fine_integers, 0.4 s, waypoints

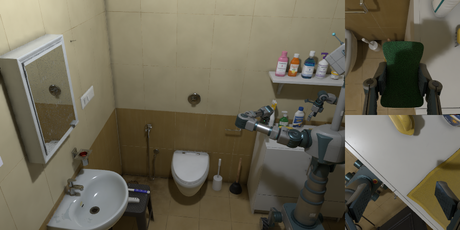R 454 -71 1036, 13 11 -99, 70 -71 1, 96. L 504 291 937, 48 -6 -87, -14 -99 -1, 45. Base. Camera -1507 1005 2162, 87 2 -50, 3 -100 1
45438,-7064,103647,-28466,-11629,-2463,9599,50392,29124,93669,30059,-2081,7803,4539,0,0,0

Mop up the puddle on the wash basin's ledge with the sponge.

45432,-7480,103606,-28414,-11602,-2477,9598,50406,28718,93789,30087,-2095,7806,4414,-322,1589,214
